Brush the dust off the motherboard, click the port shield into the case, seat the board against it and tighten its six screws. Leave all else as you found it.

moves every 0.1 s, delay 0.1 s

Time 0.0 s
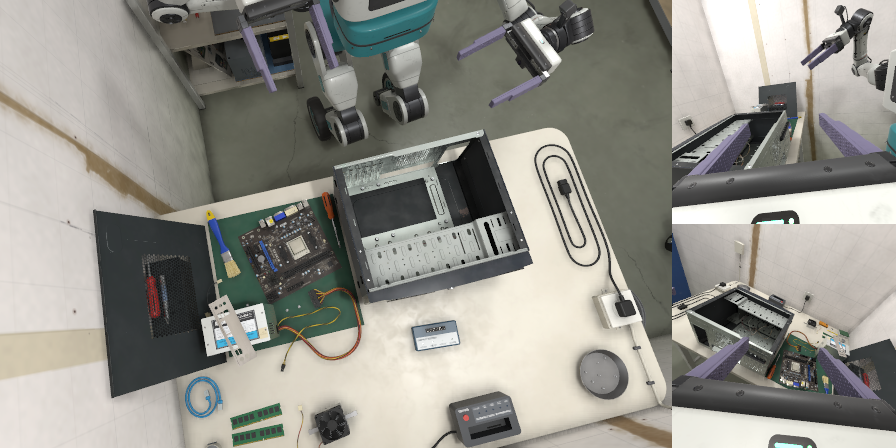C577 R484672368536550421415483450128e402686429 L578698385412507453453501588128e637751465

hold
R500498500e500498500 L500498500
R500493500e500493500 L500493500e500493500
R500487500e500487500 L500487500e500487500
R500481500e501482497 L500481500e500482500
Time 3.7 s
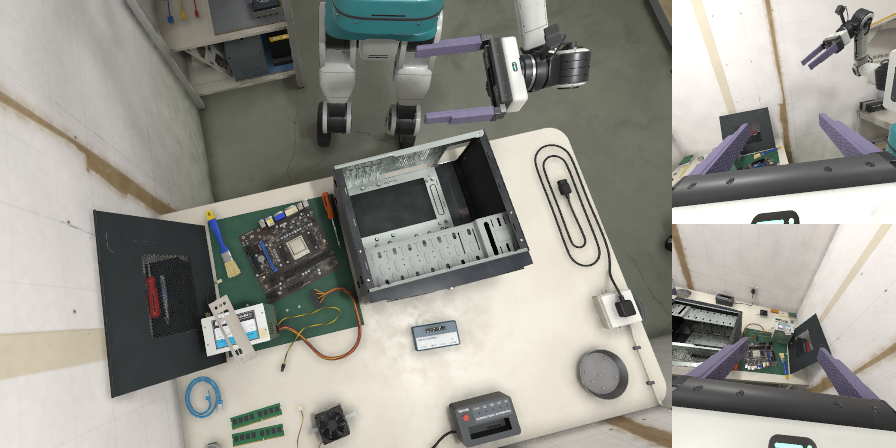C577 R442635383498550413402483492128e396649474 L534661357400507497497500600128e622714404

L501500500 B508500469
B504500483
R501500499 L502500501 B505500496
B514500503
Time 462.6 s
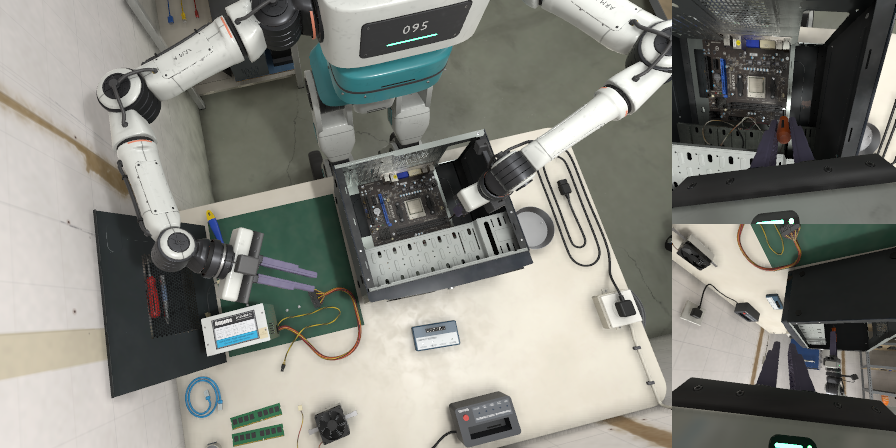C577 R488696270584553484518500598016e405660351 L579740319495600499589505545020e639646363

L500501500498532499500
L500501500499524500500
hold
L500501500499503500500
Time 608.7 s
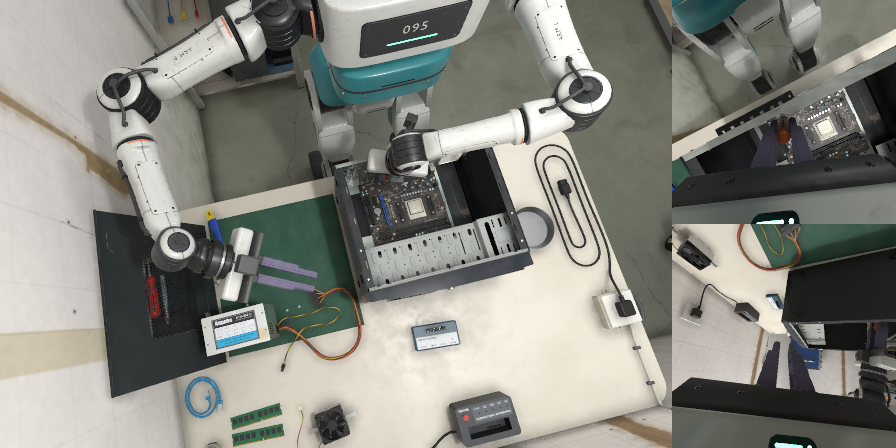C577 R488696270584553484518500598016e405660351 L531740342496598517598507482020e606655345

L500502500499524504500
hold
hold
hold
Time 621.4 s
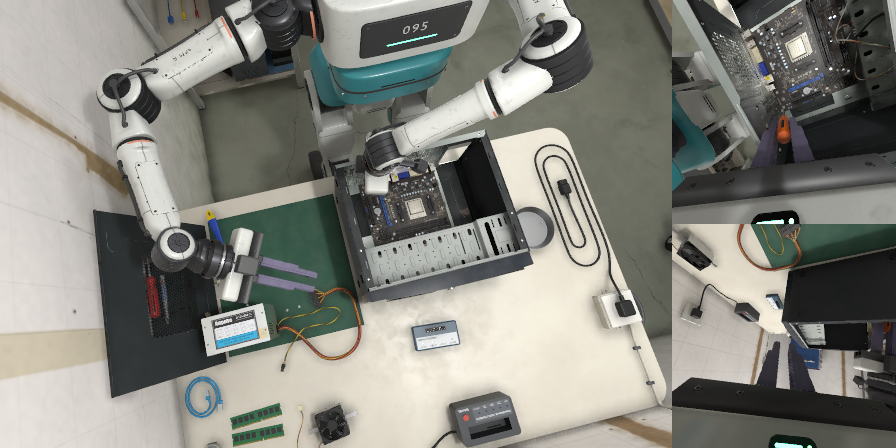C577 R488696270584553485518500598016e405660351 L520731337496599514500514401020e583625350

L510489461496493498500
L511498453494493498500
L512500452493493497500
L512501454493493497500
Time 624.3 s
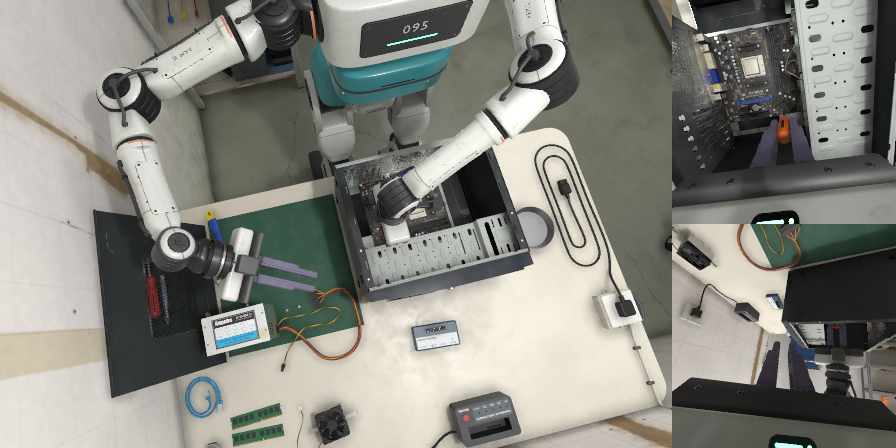C577 R488696270584553484518500598016e405659351 L529739306501600499523499403020e582636346

L498500501
L498500501
L498500502
hold
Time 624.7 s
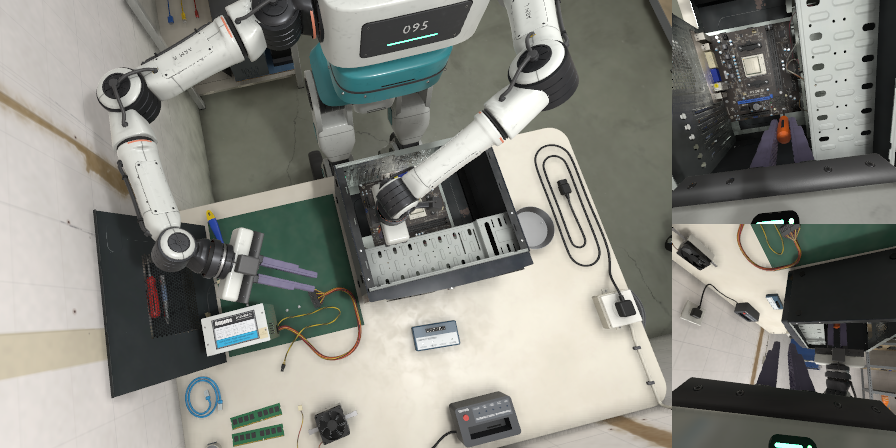C577 R488696270584553484518500598016e405659351 L528738306500600500523500403020e581636346

hold
L500499500
L500497499
hold
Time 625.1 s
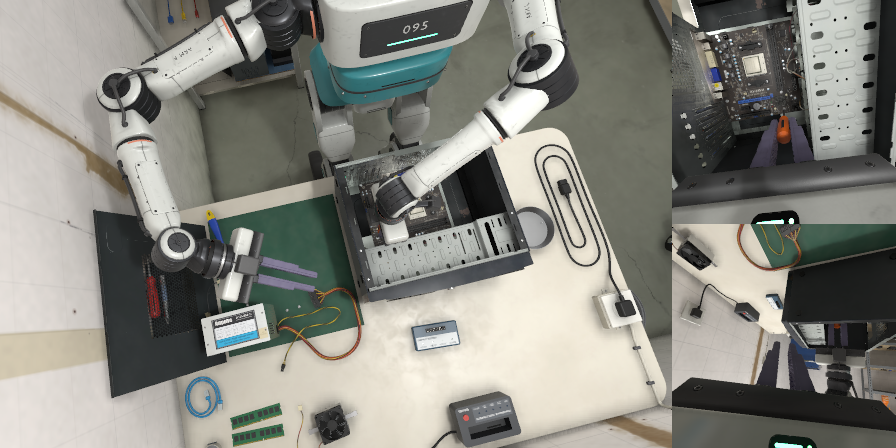C577 R488696270584553485518500598016e405659351 L528738307500600500523500403020e582636346

L501498500
hold
hold
hold
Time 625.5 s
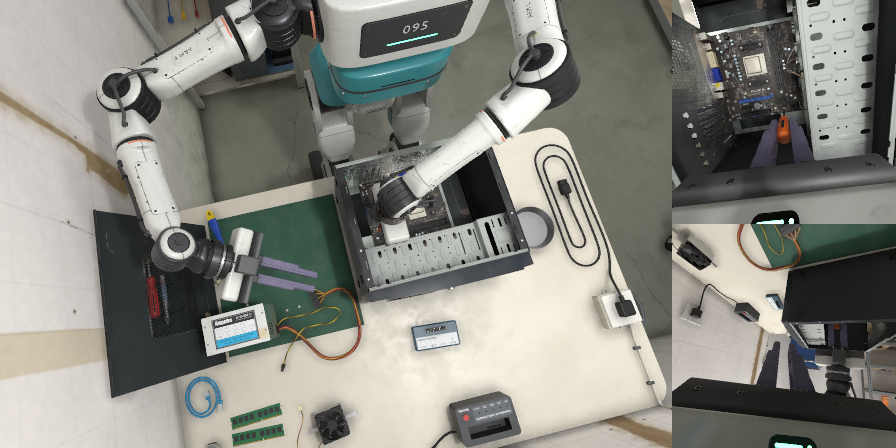C577 R488696270584553484518500598016e405659351 L528738306500600500523500403020e582636346

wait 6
L500496500500520500500
L500492501500539500500
L500492503500545500500
L499493506500546500500
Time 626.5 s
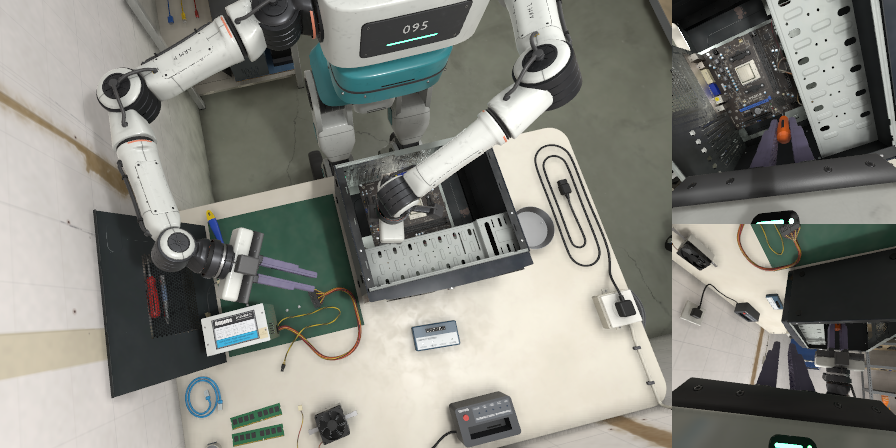C577 R488696270584553484518500598016e405659351 L528735307500600500485500401020e584637346

L497496513501546501500
L496499520503546501500
L496500523503546502500
L496500522502545502500
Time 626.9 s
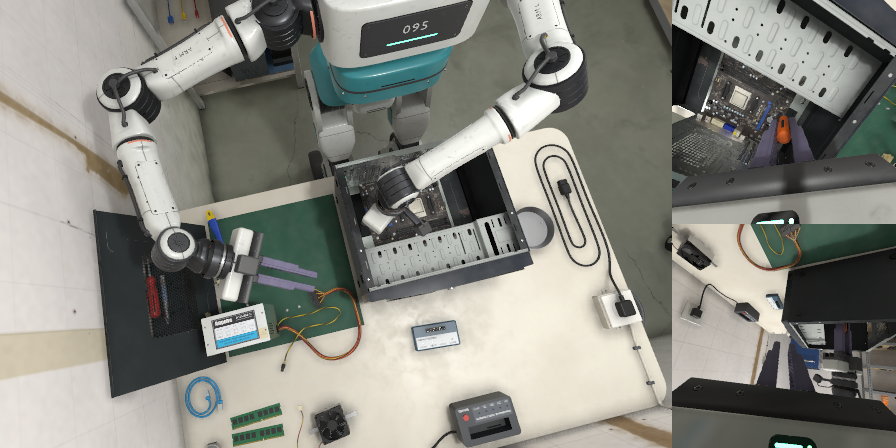C577 R488696270584553485518500598016e405659351 L526734313499600503425501434020e588638345

L496500522502545503500
L496500523503546503500
L496500523503546504500
L496500523502546504500
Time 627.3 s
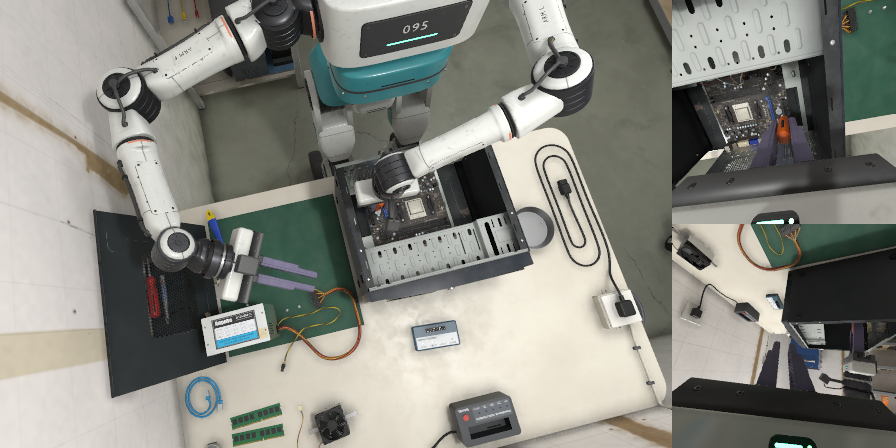C577 R488696270584553485518500598016e405659351 L525734323498600507400498498020e592641345

L497500522502545505500
L496501521502545505500
L497502516501546506500
L498503512501546506500
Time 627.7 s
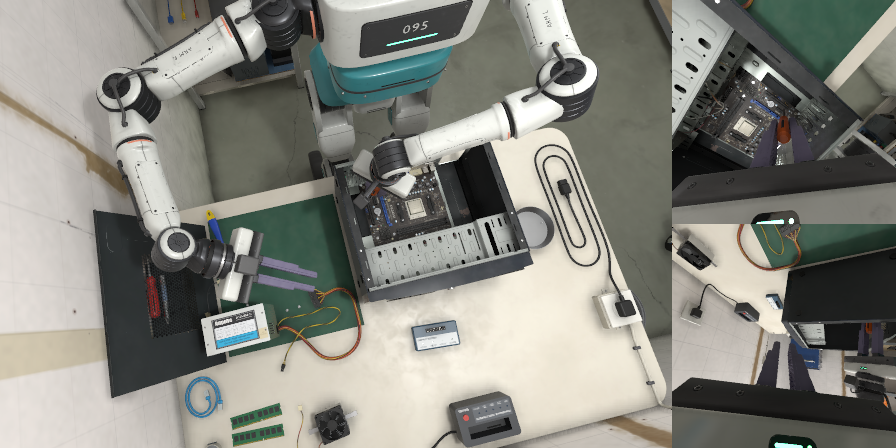C577 R488696270584553485518500598016e405659351 L523734333497599511423491563020e594645344

L499503508501545506500
L499504507500545506500
L500504506500545507500
L500503506500542506500
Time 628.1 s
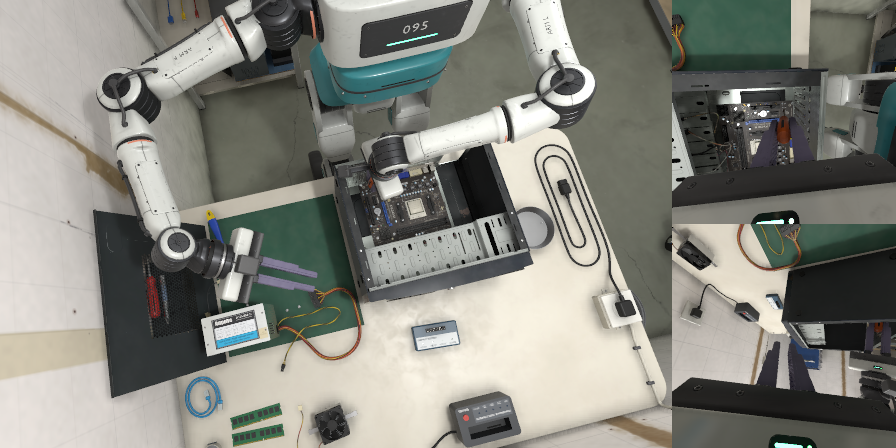C577 R488696270584553485518500598016e405659351 L523736336496599514482486597020e596650344

L499502504500526504500
L499502502500509501500
hold
L500500500500500500500
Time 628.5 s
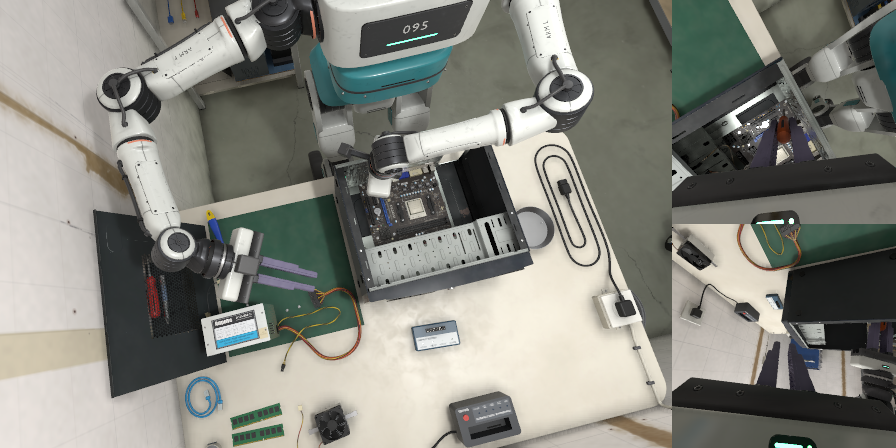C577 R488696270584553484518500598016e405659351 L522737338496599515514486598020e596652344

hold
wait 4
L506499499501479500500e512493502
L512498498502459500500
L514498499503452501500
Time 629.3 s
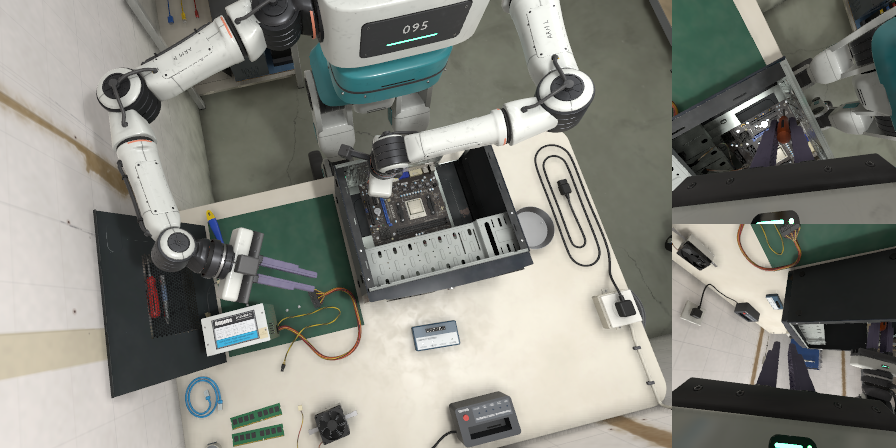C577 R488696270584553485518500598016e405660351 L524737337493599514492485599020e601649345

L513500500504452502500
L511502501505452503500
L510504502506452504500
L509504503508452505500
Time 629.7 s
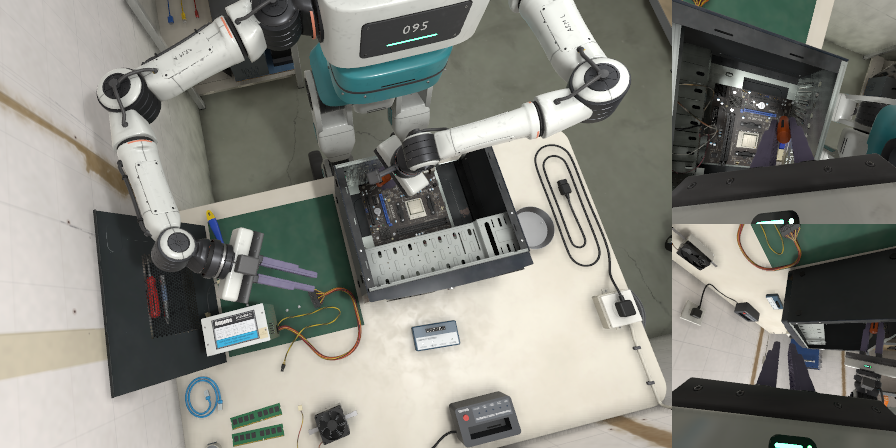C577 R488696270584553485518500598016e405660351 L529737338480597511430478567020e614648348

L509504503511453505500e527498511
L509504503513454505500
L509504502514454506500
L509504502515455507500
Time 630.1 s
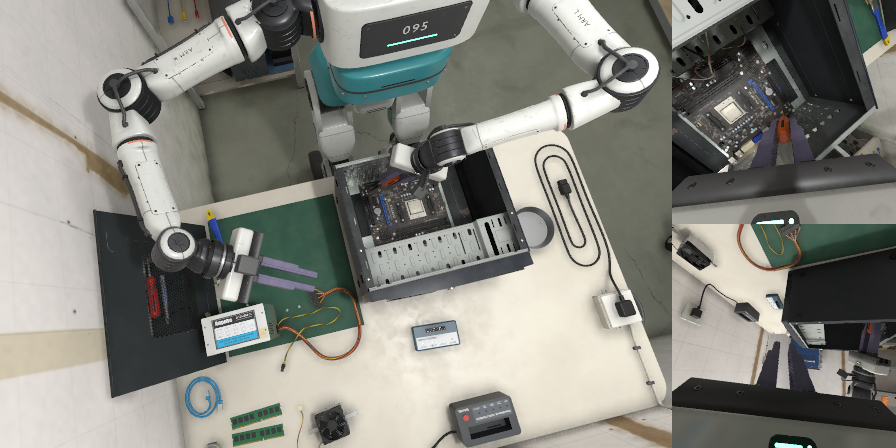C577 R488696270584553485518500598016e405660351 L533739339465594507406465501020e626648353

L509504502517456507500
L509503503519456507500
L510503502520457508500
L510503502522458509500e521508517
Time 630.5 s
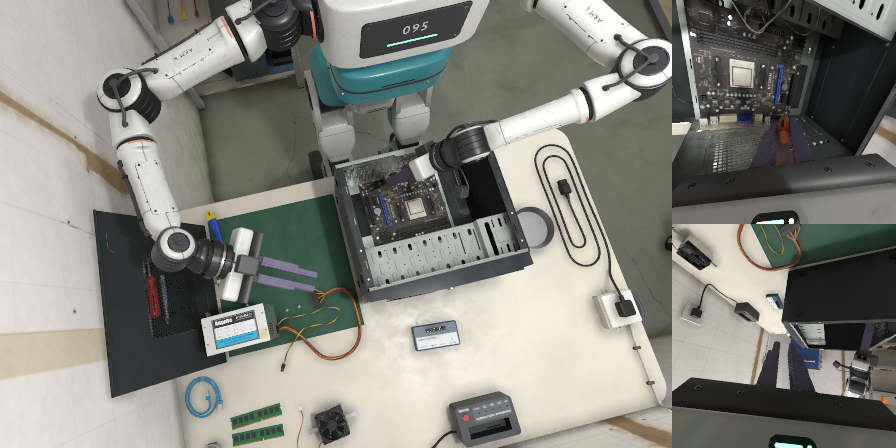C577 R488696270584553485518500598016e405660351 L537741340451587502434465434020e637651361

L509504502522462508500e520505516
L506502502514477506500
L503501501505492503500
hold
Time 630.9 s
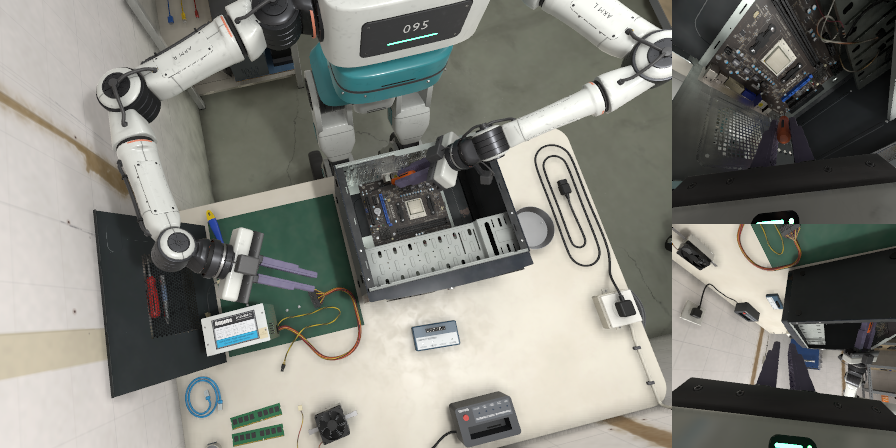C577 R488696270584553484518500598016e405659351 L541742341442581500474480406020e643654366

hold
hold
hold
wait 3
R508503507504505505500
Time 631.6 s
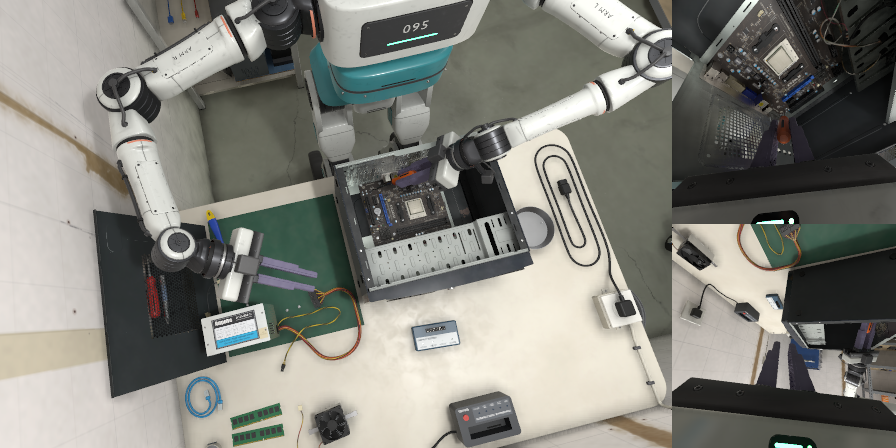C577 R488696270584553485518500598016e405659351 L541742340441581500474481405020e643654366

R515507514508511509500
R518507517509513510500
R517508517509512510500
R517508516510512510500
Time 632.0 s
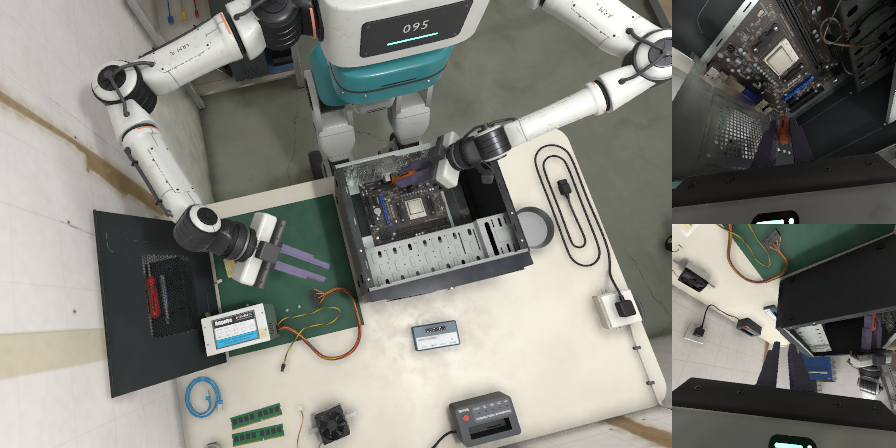C577 R495699277572566478536492593016e404657353 L541742340441581500474481406020e643654366

R518508517510513510500
R518507518510513510500
R517507518510512509500
R517507518510512509500
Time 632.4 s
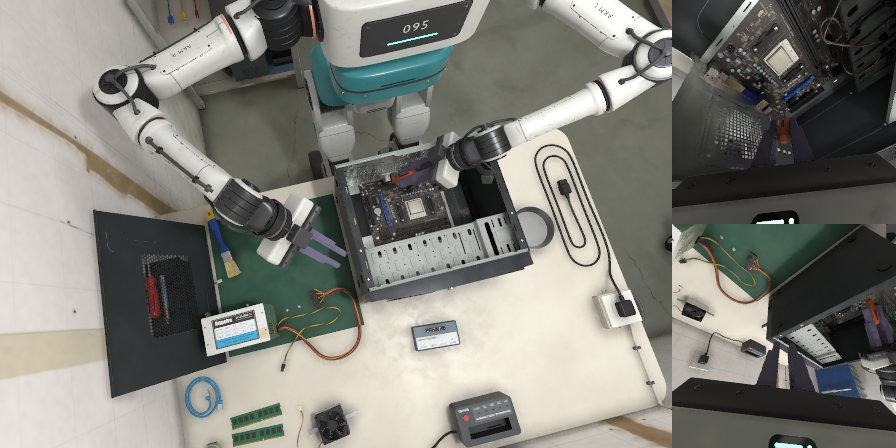C577 R503702284556579477554486583016e407655347 L541742340441581500474481406020e643654366

R517508518510513510500
R517507518510513510500e521489475
R517507519510513510500
R516506519509513510500
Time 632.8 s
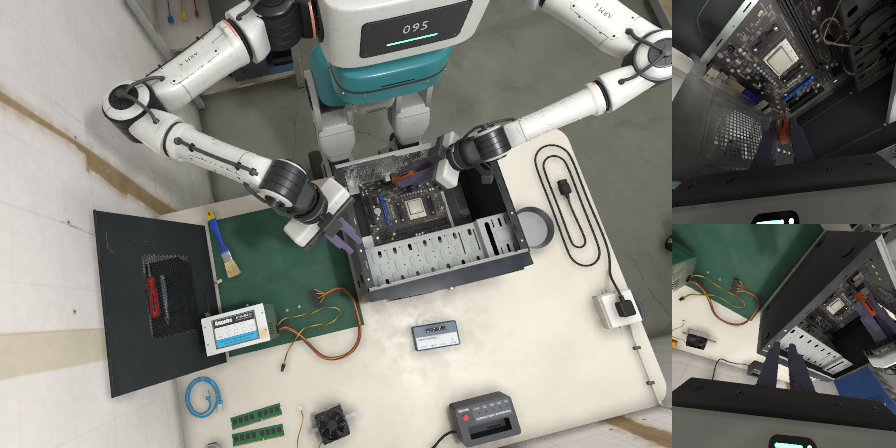C577 R510705293539590480572484568016e416651337 L541742340441581500474481406020e643654366

R517506520510512510500
R517506520510512510500
R517507520510513510500
R517506520509513510500
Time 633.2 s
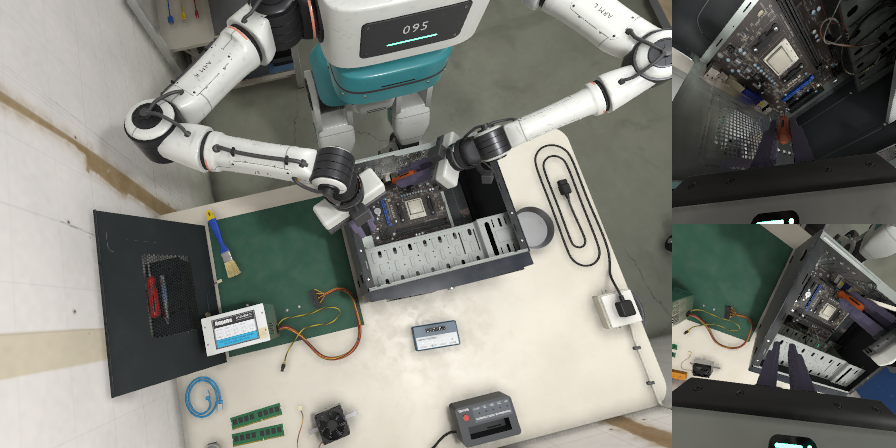C577 R518708301521597488585488551016e430647326 L541742340441581500474481406020e643654366

R517505520509512510500
R517506520510512509500
R517508520510512509500
R514514518508510508500e533499489
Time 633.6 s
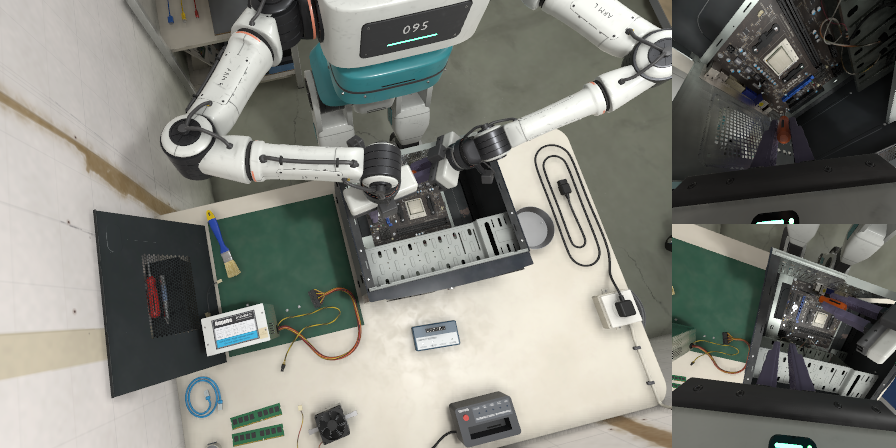C577 R525711310505600499594496533016e447644318 L541742340442581500474481406020e643654366

R511522516505508506500e525504492
R507535513502505503500e513511495
R504545511499502500500
R502550510498500499500
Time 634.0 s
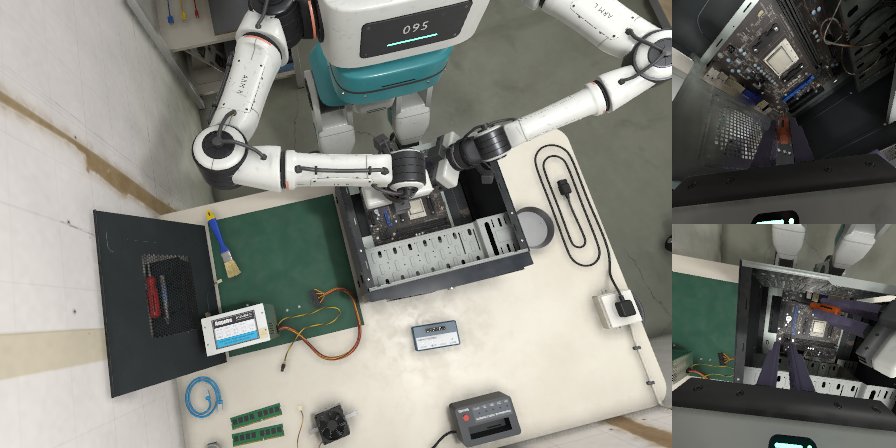C577 R529728317499600503597500524016e455649315 L541742340441581500474481406020e643654366

R501551508498500499500
R500548507498500499500
R500543506
R500538504e504518500
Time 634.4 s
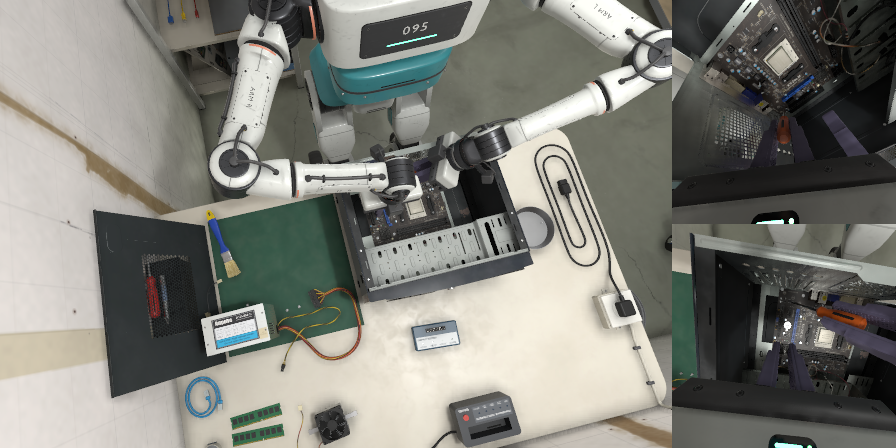C577 R529747319500600501597500524016e457660315 L541742340441581500474480406020e643654366

R500535502e506514500
R500533502e504517501
R499531502e502519502
R499521502e502511501
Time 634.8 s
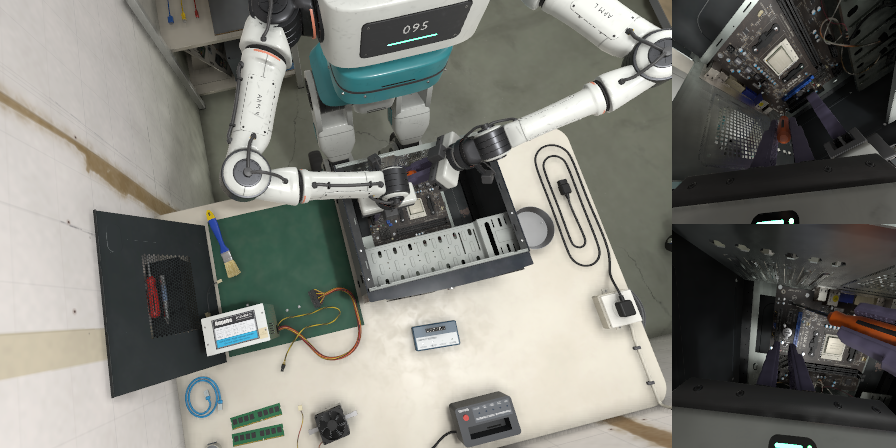C577 R529762321500600501597500525016e459668315 L541742340441581500474481406020e643654366

R500510500
hold
hold
hold
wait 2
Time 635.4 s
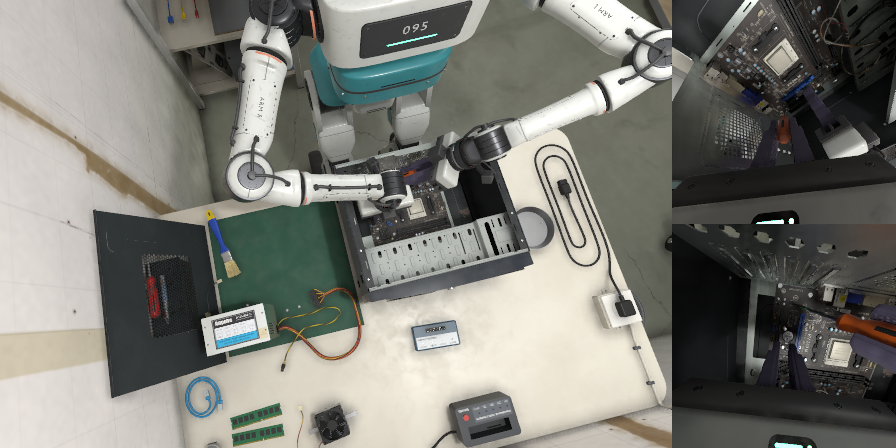C577 R529764321500600500597500525016e459669315 L541742340441581500474481406020e643654366

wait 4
R501477498
R502454495
R502446492
R501448492e495471499
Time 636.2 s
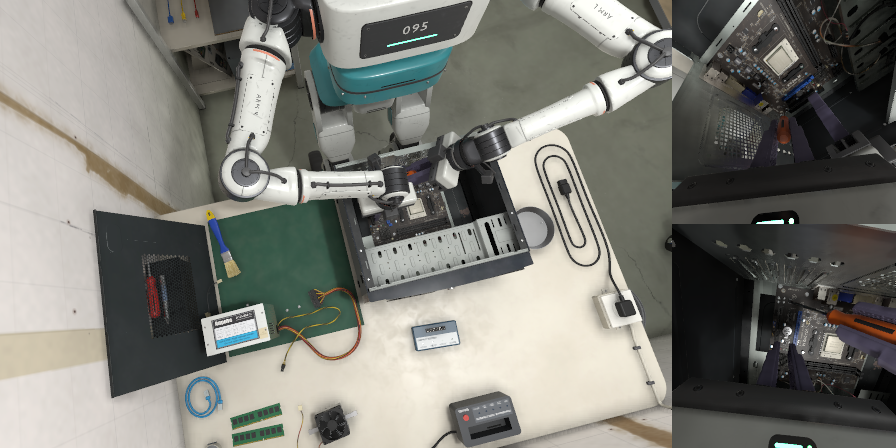C577 R529751319500600500597500524016e457661315 L541742340441581500474481406020e643654366

R500447491502500501500e495470501
R499447490503500501500e497474502 Le499498498
R499448489503499501500e497477502
R497450488502499501500e498476503
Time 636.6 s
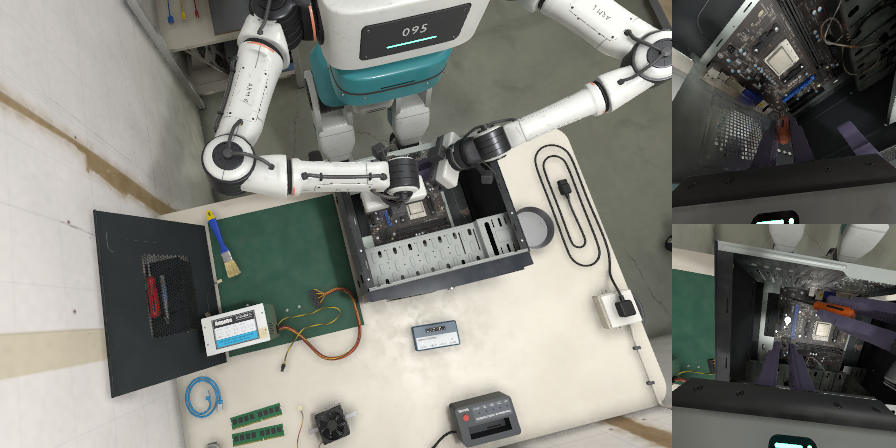C577 R529728315500600503597500525016e455649315 L541741340441581500474480406020e643653366

R488460486502498501500
R477468482501496500500
R465479479500493500500
R456487477499491500500
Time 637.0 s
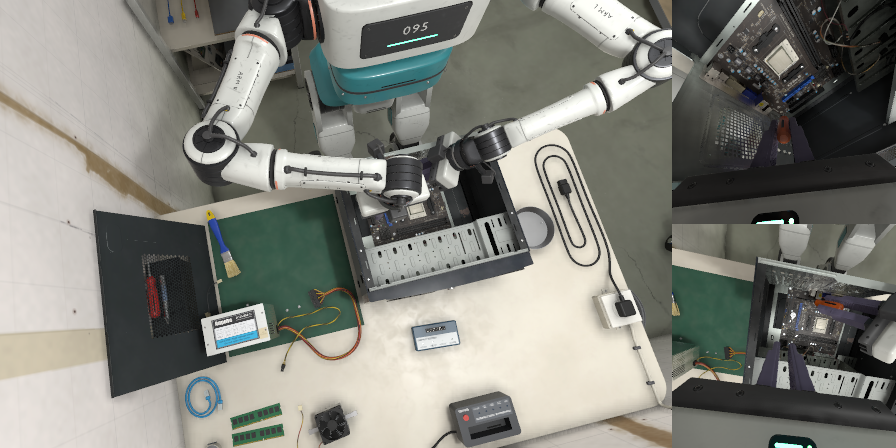C577 R522711308499600504596499530016e446644318 L541742340441581500474481406020e643654366

R453489476498490500500
R453489476498490500500e466498517
R453490476499491500500e470498517
R453490476499491500500
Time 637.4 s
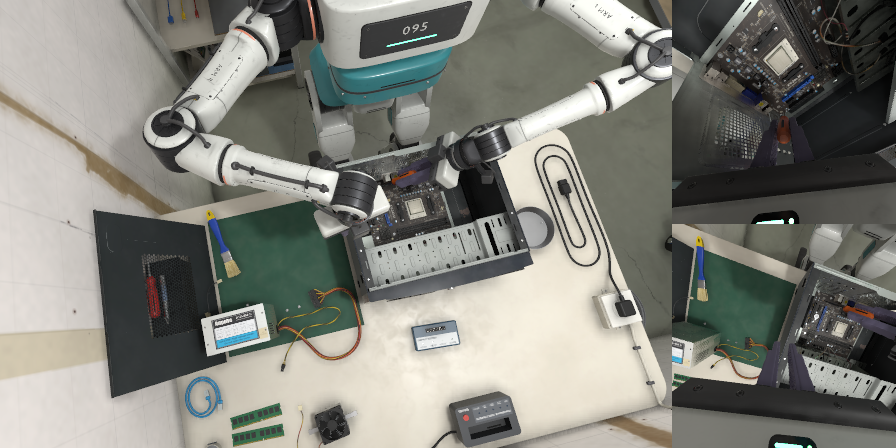C577 R501706297500600502590499543016e431644326 L541742340441581500474480406020e643654366

R453490476498490500500
R456490478498491500500
R470493485499494501500
R486497492499497501500
